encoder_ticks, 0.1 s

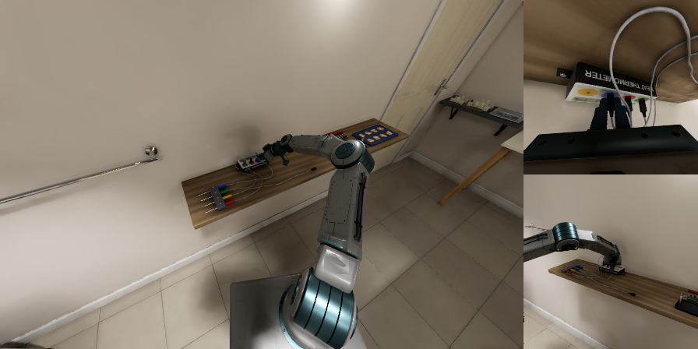R joints 35 67 52 76 -3 30 -70, 772 53 57, 42 61 -67, -82 57 -1, 11. Torso joints 570. Base. Camera 5 139 685, 71 -9 -70, -13 -99 0
2449,2810,2638,2910,2010,2388,1252,11,570,0,0,2048

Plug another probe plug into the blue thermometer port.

2454,2815,2644,2913,2010,2382,1244,28,570,0,0,2048
